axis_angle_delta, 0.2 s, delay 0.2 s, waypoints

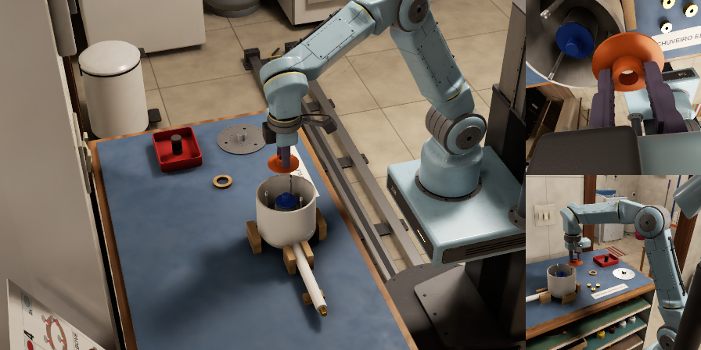R 532 171 1065, 1 0 -100, -2 -100 0, 26. Camera 911 1550 2172, -18 -76 -62, -97 26 -3

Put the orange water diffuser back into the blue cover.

position: -0.8 1.3 -0.1; rotation: 1.00 0.00 -0.08 0.3; gripper: 0.0
